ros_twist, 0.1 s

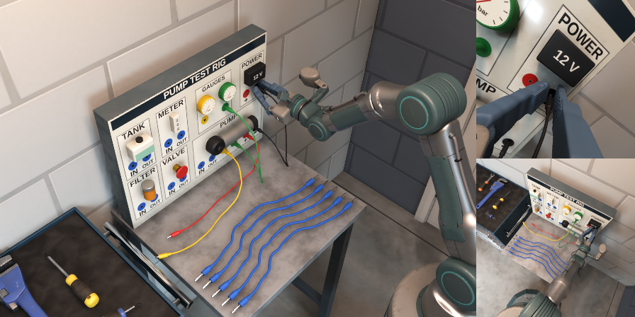R 792 -57 1128, 100 3 -3, 4 -92 38, 13. Base. Camera -77 804 2057, 53 -47 -71, -67 -75 0

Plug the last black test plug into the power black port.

twist: {linear: {x: 0.000, y: 0.000, z: 0.000}, angular: {x: 0.00, y: 0.00, z: 0.00}}
gripper: {position: 0.024}
cmd_vel: {linear: {x: 0.000, y: 0.000}, angular: {z: 0.00}}
